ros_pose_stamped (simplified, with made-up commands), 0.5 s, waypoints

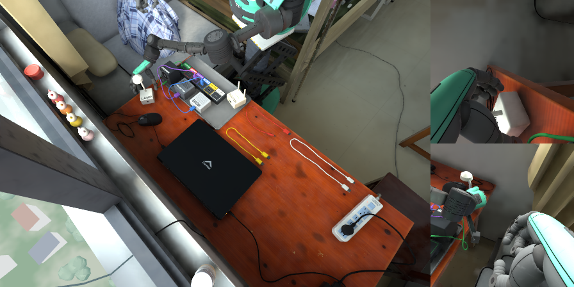R 463 -219 230, -9 36 -93, 97 25 0, 14, tips 17 27 106, 17 68 108, 6 43 74, -10 40 66, -22 39 59. L 649 7 36, 20 61 -77, -95 30 -1, 78, tips 15 0 125, 21 -93 125, 4 -93 125, -13 -94 121, -27 -95 107. Base. Camera 668 768 878, -18 -37 -91, -87 50 -3
right_pose: {position: {x: 0.4628, y: -0.2189, z: 0.2299}, orientation: {x: -0.599, y: -0.778, z: -0.116, w: 0.148}}
right_gripper: {position: 0.0137}
right_thumb: {thumb_x: 0.0170, thumb_y: 0.0266, thumb_z: 0.1063}
right_index: {index_x: 0.0172, index_y: 0.0675, index_z: 0.1077}
right_middle: {middle_x: 0.0064, middle_y: 0.0432, middle_z: 0.0743}
right_ring: {ring_x: -0.0098, ring_y: 0.0405, ring_z: 0.0661}
right_little: {little_x: -0.0216, little_y: 0.0394, little_z: 0.0594}
left_pose: {position: {x: 0.6486, y: 0.0073, z: 0.0357}, orientation: {x: -0.558, y: 0.756, z: 0.198, w: 0.278}}
left_gripper: {position: 0.0783}
left_thumb: {thumb_x: 0.0153, thumb_y: -0.0001, thumb_z: 0.1246}
left_index: {index_x: 0.0210, index_y: -0.0935, index_z: 0.1253}
left_middle: {middle_x: 0.0040, middle_y: -0.0934, middle_z: 0.1254}
left_ring: {ring_x: -0.0128, ring_y: -0.0943, ring_z: 0.1213}
left_little: {little_x: -0.0274, little_y: -0.0949, little_z: 0.1071}
base: {forward: 0.0000, left: 0.0000, turn_left: 0.000}

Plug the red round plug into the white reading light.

right_pose: {position: {x: 0.4625, y: -0.2187, z: 0.2301}, orientation: {x: -0.599, y: -0.778, z: -0.116, w: 0.148}}
right_gripper: {position: 0.0136}
right_thumb: {thumb_x: 0.0169, thumb_y: 0.0264, thumb_z: 0.1063}
right_index: {index_x: 0.0172, index_y: 0.0675, index_z: 0.1079}
right_middle: {middle_x: 0.0063, middle_y: 0.0432, middle_z: 0.0742}
right_ring: {ring_x: -0.0098, ring_y: 0.0405, ring_z: 0.0662}
right_little: {little_x: -0.0214, little_y: 0.0394, little_z: 0.0591}
left_pose: {position: {x: 0.6484, y: 0.0080, z: 0.0250}, orientation: {x: -0.558, y: 0.756, z: 0.198, w: 0.278}}
left_thumb: {thumb_x: 0.0154, thumb_y: 0.0001, thumb_z: 0.1245}
left_index: {index_x: 0.0211, index_y: -0.0930, index_z: 0.1254}
left_middle: {middle_x: 0.0041, middle_y: -0.0938, middle_z: 0.1254}
left_ring: {ring_x: -0.0128, ring_y: -0.0941, ring_z: 0.1213}
left_little: {little_x: -0.0274, little_y: -0.0949, little_z: 0.1072}
base: {forward: 0.0000, left: -0.0001, turn_left: 0.000}
